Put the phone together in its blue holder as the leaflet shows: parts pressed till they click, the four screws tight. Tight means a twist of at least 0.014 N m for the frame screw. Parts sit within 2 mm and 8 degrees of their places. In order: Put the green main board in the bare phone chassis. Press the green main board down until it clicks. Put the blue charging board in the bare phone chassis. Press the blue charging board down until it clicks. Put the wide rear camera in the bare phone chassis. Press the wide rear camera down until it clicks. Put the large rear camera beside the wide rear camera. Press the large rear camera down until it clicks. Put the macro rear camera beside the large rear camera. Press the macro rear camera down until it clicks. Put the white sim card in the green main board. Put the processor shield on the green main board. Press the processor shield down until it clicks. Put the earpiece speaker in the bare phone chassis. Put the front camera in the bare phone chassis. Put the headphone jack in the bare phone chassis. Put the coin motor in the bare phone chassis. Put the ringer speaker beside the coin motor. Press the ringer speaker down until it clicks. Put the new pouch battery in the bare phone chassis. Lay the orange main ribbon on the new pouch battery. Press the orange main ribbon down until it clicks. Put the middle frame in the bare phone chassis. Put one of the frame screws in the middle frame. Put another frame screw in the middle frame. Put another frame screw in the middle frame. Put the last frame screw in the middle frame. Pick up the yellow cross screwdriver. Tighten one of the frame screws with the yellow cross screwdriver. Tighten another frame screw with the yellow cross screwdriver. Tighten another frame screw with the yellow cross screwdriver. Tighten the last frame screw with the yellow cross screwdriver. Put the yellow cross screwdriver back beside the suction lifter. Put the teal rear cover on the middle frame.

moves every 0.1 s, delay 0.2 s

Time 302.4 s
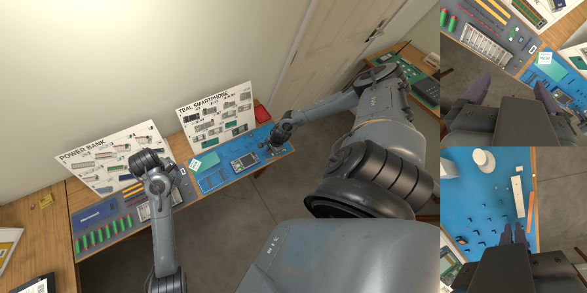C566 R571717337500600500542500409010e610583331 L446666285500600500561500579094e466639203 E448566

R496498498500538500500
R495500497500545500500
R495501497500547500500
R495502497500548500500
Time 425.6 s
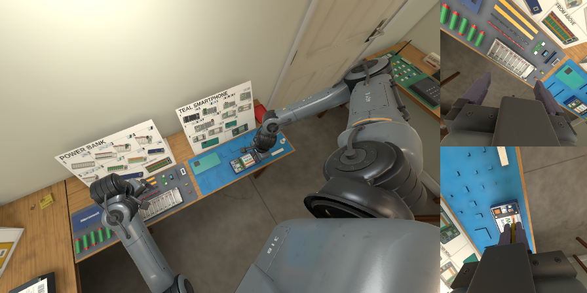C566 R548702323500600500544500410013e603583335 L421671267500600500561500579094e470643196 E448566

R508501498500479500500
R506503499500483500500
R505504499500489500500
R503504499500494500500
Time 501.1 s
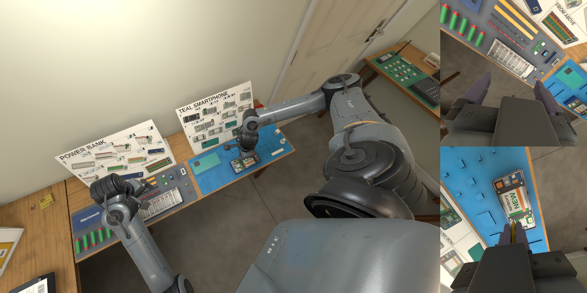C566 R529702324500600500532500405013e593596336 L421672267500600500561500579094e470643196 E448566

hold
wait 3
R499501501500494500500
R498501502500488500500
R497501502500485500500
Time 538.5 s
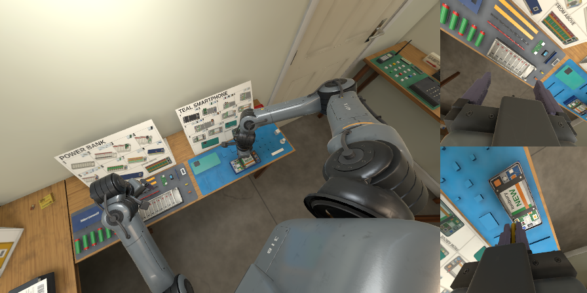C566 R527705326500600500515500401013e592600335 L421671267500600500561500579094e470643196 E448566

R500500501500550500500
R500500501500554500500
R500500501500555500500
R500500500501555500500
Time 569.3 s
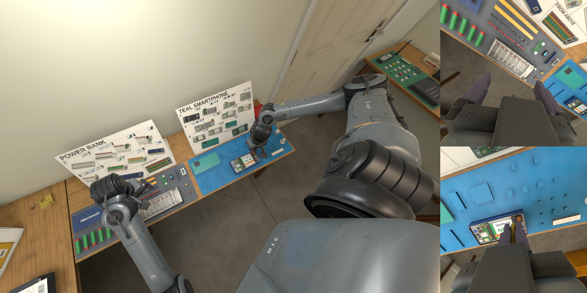C566 R545705334500600500598500519013e606592331 L421672267500600500561500579094e470643196 E448566

R500500500500502500500
R500499500
R500497500500496500500
R500498500500486500500
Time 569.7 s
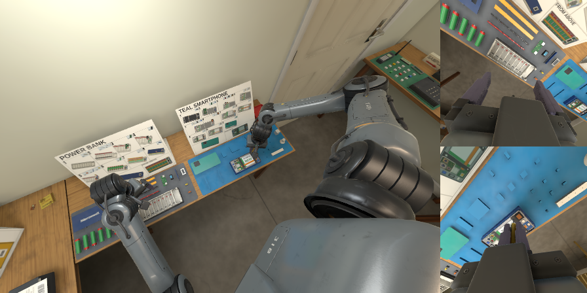C566 R545705334500600500600500495013e606592331 L421672267500600500561500579094e470643196 E448566

R501499500500472500500
R501500500500459500500
R500500500500449500500
R500500500500446500500
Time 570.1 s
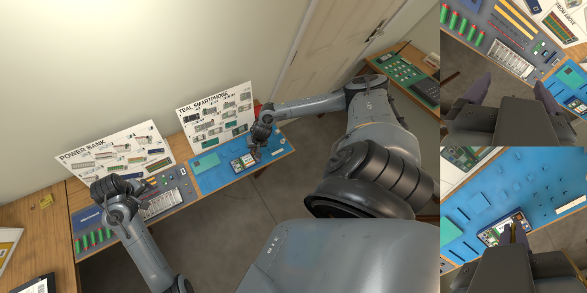C566 R545704334500600500597500525013e606591331 L421672267500600500561500579094e470643196 E448566

R500500500500446500500
R500500501500445500500
R501500501500445500500
R500500501500445500500
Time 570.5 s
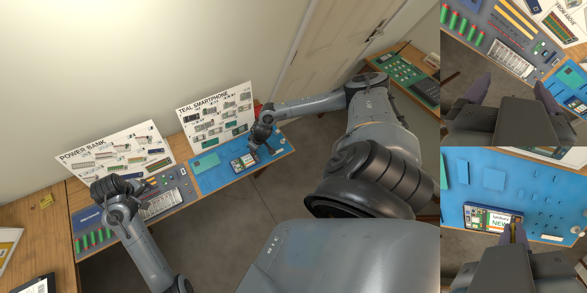C566 R545704334500600500538500593013e606590332 L421672267500600500561500579094e470643196 E448566

R500500501500445500500
R500500500500445500500
R500499501501445500500
R500500501500445500500
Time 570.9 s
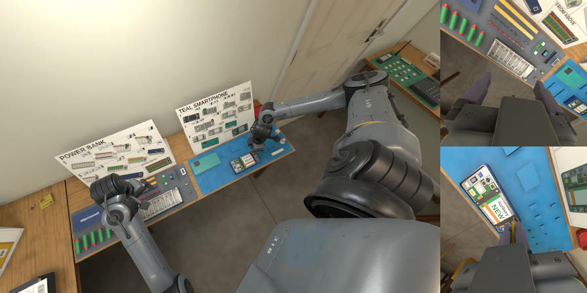C566 R545704335500600500456500590013e605590333 L421672267500600500561500579094e470643196 E448566

R499500500500445500500
R499500500500445500500
R500500500500445500500
R500500500500445500500
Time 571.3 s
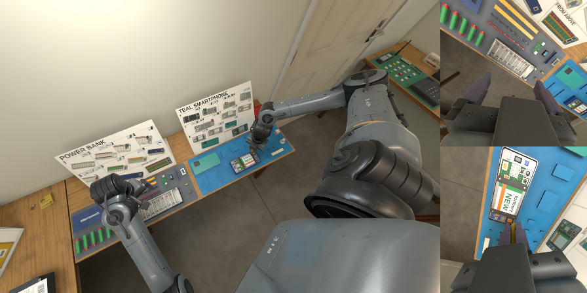C566 R545704335500600500407500537013e604589333 L421672267500600500561500579094e470643196 E448566

R499500500500445500500
R499500500500445500500
R499500500500445500500
R499499500500445500500
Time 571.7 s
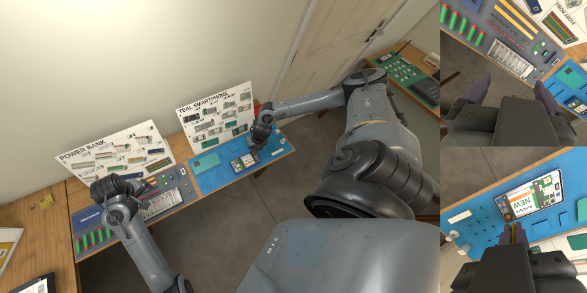C566 R545704335500600500410500456013e604589334 L421672267500600500561500579094e470643196 E448566

R500500499500446500500
R500500499500452501500
R500500500500461500500
R500500500500479500500
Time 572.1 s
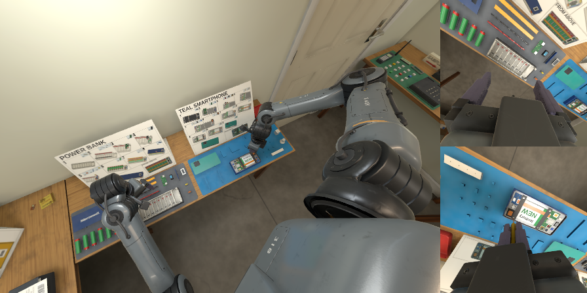C566 R545704335500600500471500404013e604588334 L421672267500600500561500579094e470643196 E448566

R500501500500496500500
R500502500
R500503500
hold
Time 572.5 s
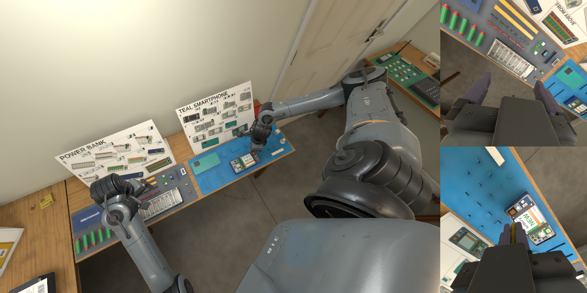C566 R545705335500600500496500400013e603589334 L421672267500600500561500579094e470643196 E448566

hold
hold
R500501500500513500500
R500501500500528500500
R500501500500540500500
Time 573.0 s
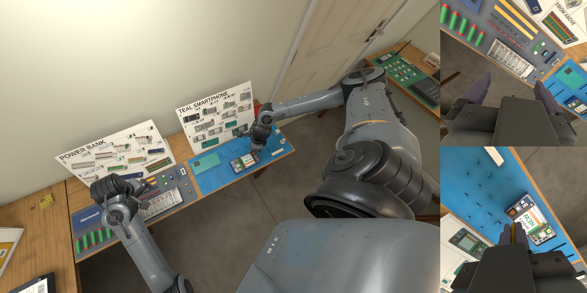C566 R545705335500600500488500401013e603589334 L421672267500600500561500579094e470643196 E448566

R500501500500548500500
R501501500500551500500
R501501500500551500500e500498501
R501501500500552500500
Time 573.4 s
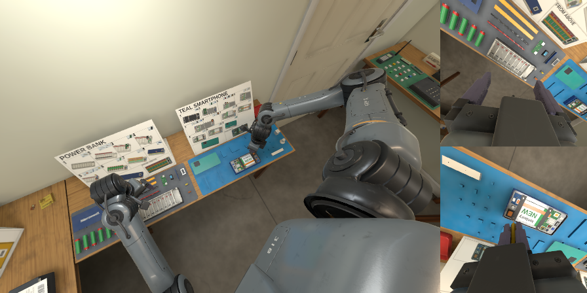C566 R545705335500600500436500423013e604589333 L421672267500600500561500579094e470643196 E448566

R501501500500552500500
R501501500500551500500
R501501500500551500500
R501501500500551499500
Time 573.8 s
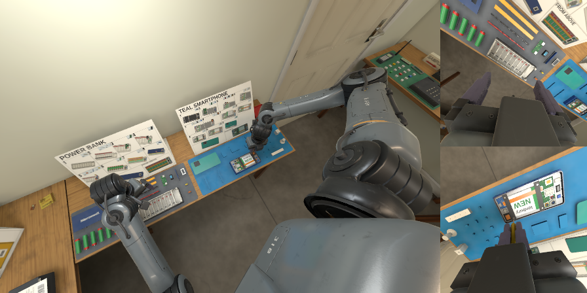C566 R545705335499600500400499501013e604589333 L421672267500600500561500579094e470643196 E448566

R501501500500552499500
R501501499500551500500
R501501499500551500500
R501501499500551500500
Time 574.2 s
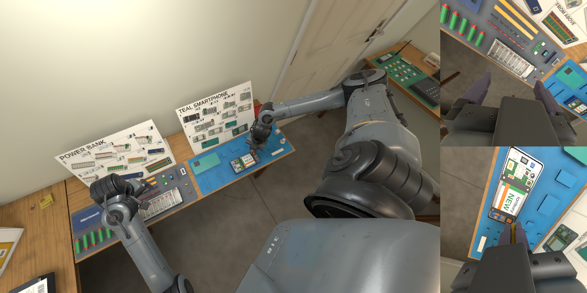C566 R545705335500600500423500564013e605590333 L421671267500600500561500579094e470643196 E448566

R500501499500552499500
R500501499500552499500
R500501499500551500500
R501501499500551501500
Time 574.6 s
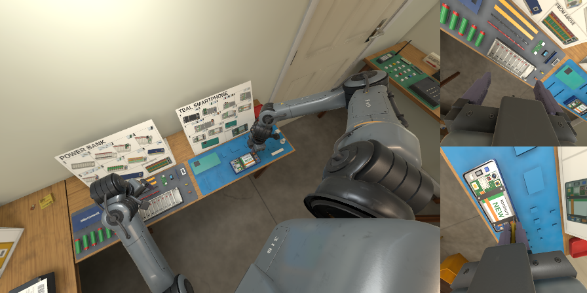C566 R545705335500600500491500600013e605591332 L421671267500600500561500579094e470643196 E448566

R500501499500551500500
R500501499499551500500
R500501499500550500500
R500501499500544500500
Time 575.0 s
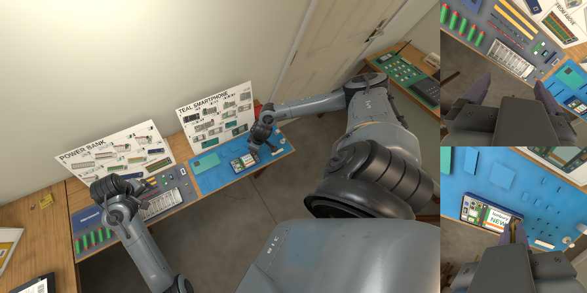C566 R545705334500600500571500571013e606592331 L421671267500600500561500579094e470643196 E448566

R500501499500536500500
R500501500500522500500
R500501500
hold
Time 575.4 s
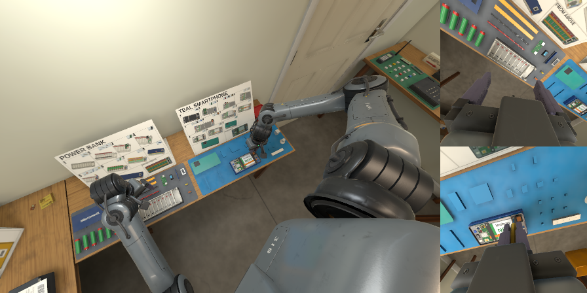C566 R545705334500600500596500528014e606593331 L421671267500600500561500579094e470643196 E448566

hold
hold
R500501500500495500500
R500501500500490500500
hold
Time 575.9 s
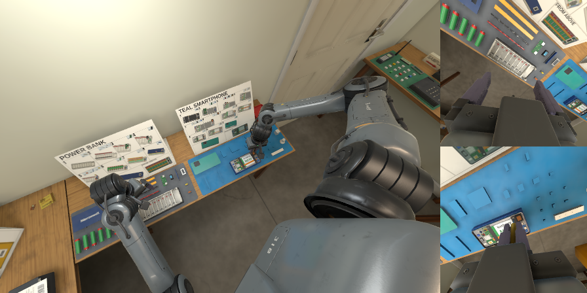C566 R545705334500600500597500526013e606593331 L421672267500600500561500579094e470643196 E448566

R500501500500497500500
hold
hold
hold
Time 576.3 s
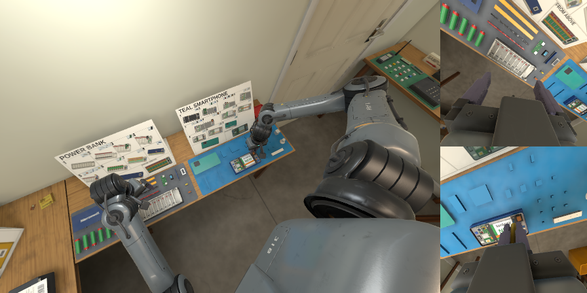C566 R545705334500600500594500533013e606593331 L421672267500600500561500579094e470643196 E448566

R502494501
R505488504500500500500
R515485513500503500500
R526487522500506500500
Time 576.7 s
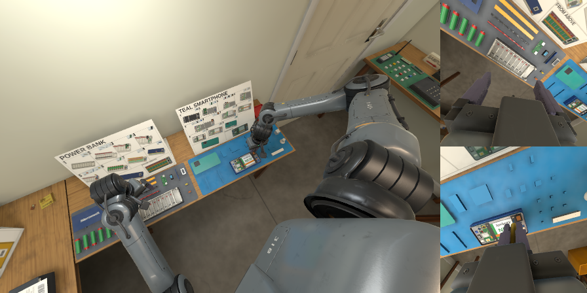C567 R546702335500600500594500533013e607590331 L421671267500600500561500579094e470643196 E448566

R534492529500508500500
R538497531499509500500
R539500532500509500500
R539501533500509500500
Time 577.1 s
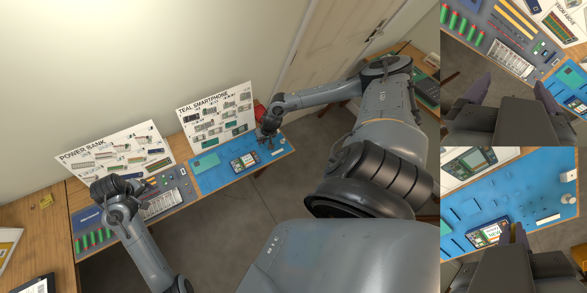C566 R562699348500600500598500520013e610576333 L421671267500600500561500579094e470643196 E448566

R539500533500509501500
R540500533500510500500
R538502532501509500500
R535505528501508500500
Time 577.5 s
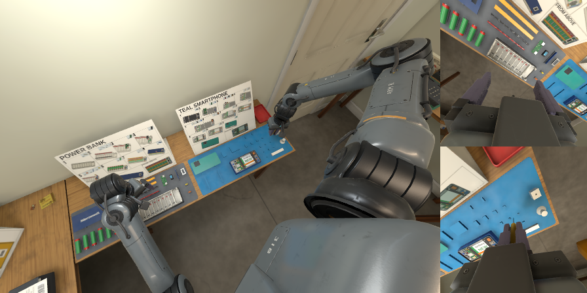C566 R579699363500600500600500506013e610568333 L421671267500600500561500579094e470643196 E448566

R525507520500506500500
R514509512500504500500
R505507505
hold
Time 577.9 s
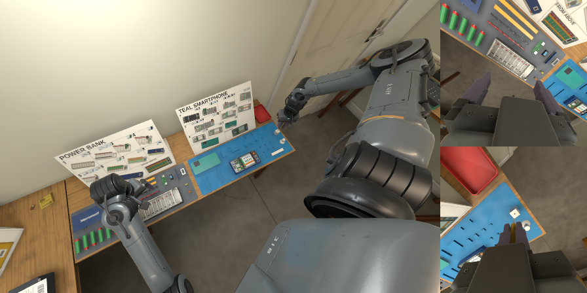C566 R588702370500600500600500498013e610571333 L421671267500600500561500579094e470643196 E448566

R500500500
hold
hold
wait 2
R500501500500503500500
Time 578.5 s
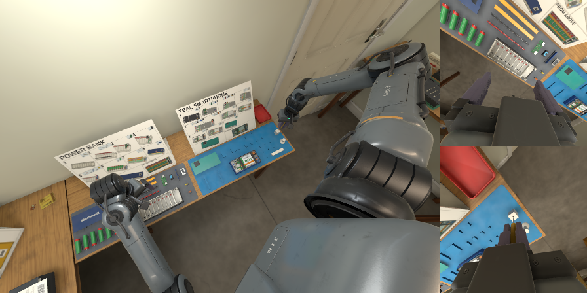C567 R589703371500600500600500498013e611571333 L421671267500600500561500579094e470643196 E448566

R500502500500507500500
R500502500500509500500
R500502500500510500500
R500502500500510500500
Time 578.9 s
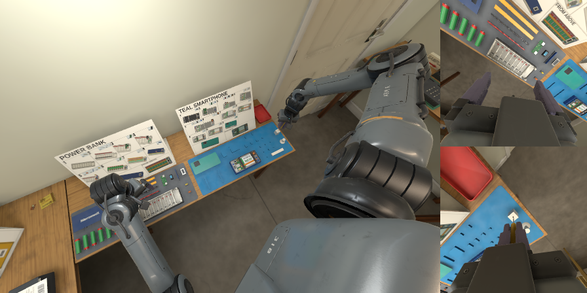C566 R589703371500600500599500489013e611572333 L421671267500600500561500579094e470643196 E448566

R499502500500509500500
R499503500500505500500
R500504500500502500500
hold
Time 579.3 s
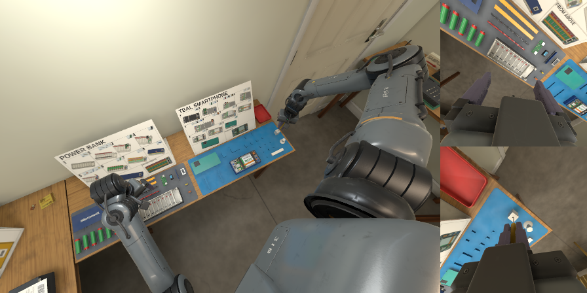C566 R589704371500600500597500477013e611574333 L421671267500600500561500579094e470643196 E448566

R500503500
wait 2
R500499500
R500495500
R501495500
